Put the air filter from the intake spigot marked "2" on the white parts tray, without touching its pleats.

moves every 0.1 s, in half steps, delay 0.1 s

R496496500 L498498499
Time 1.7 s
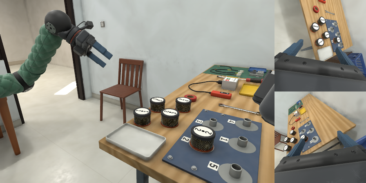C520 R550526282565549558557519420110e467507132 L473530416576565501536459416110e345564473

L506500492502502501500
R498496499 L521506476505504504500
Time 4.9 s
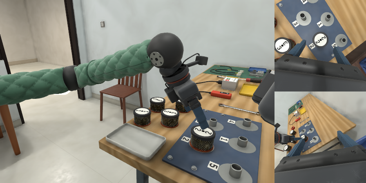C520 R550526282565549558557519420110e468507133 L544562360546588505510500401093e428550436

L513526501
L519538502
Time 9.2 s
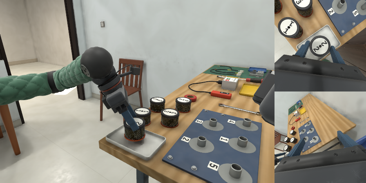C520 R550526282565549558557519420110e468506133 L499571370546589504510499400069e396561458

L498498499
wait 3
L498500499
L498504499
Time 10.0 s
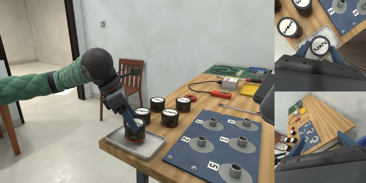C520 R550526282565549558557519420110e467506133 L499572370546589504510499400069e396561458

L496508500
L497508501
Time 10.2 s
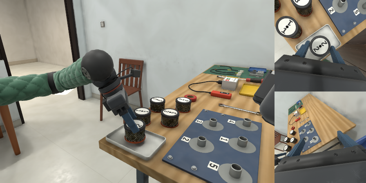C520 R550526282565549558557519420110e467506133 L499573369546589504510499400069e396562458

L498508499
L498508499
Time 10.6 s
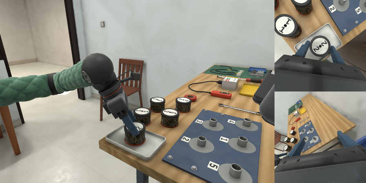C520 R550526282565549558557519420110e467506133 L499575369546589504510499400069e396563458

L497496501
L497496501
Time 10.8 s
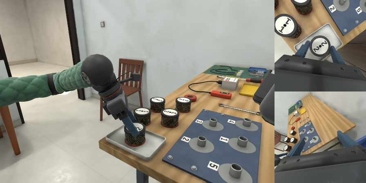C520 R550526281565549558557519420110e467506133 L499576369546589505510500400069e395563458

hold
hold
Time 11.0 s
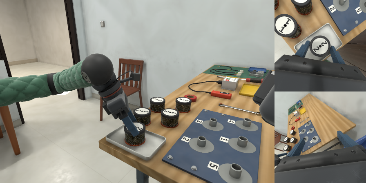C520 R550527282565549558557519420110e468506133 L499576370546589504510500400069e395563458

hold
hold
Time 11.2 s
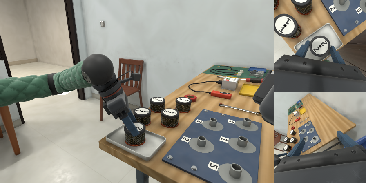C520 R550526282565549558557519420110e468506133 L499576370546589504510499400069e395563458

L496496498500500500523
hold
L497498501
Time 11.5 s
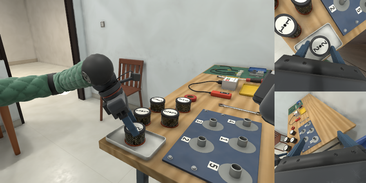C520 R550526282565549558557519420110e467506133 L499576369546589504510499400069e396563458

L497498501
L496492500
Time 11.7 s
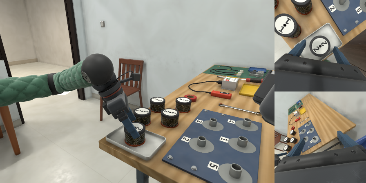C520 R550526282565549558557519420110e467506133 L499576369546589504510499400092e396563458

L489474500
L483454499
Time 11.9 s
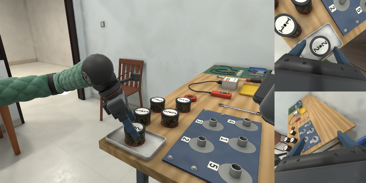C520 R550526282565549558557519420110e467506133 L499575369546589504510499400092e395563458

L475432498
L469422495
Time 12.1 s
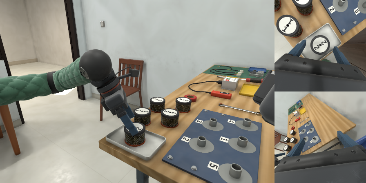C520 R550526282565549558557519420110e467506133 L498571370546589504510499401092e395561459

L467414497
L470424498
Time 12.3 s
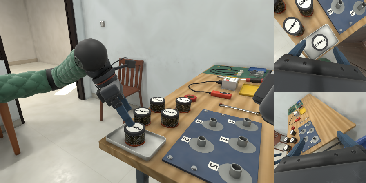C520 R550526282565549558557519420110e467506132 L495563369546589504510499400092e395556459

L477440499
L483462499
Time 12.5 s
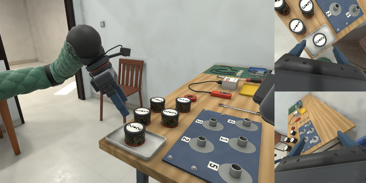C520 R550526282565549558557519420110e467506133 L492555369546589504510500400092e395551460

L491478501
hold
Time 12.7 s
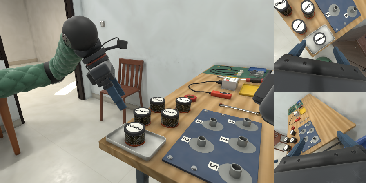C520 R550526282565549558557519420110e468506133 L490551369546589504510499400092e395548460

L498498499
hold
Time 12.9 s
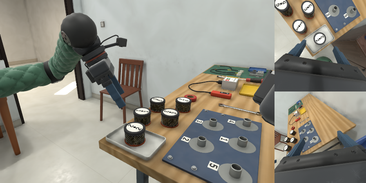C520 R550526282565549558557519420110e468506133 L490550369546589504510499400092e395548460

hold
hold
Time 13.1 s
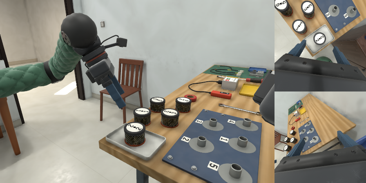C520 R550526282565549558557519420110e468506133 L490550369546589504510499400092e395548460

hold
hold
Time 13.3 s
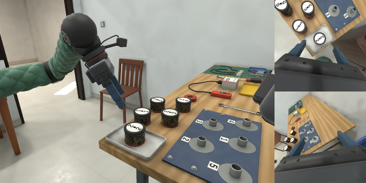C520 R550526282565549558557519420110e468506133 L490550369546589504510499400092e395548460

hold
hold
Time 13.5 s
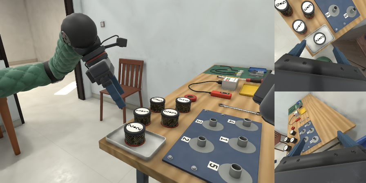C520 R550526282565549558557519420110e468506133 L490550369546589504510499400092e395548460

done
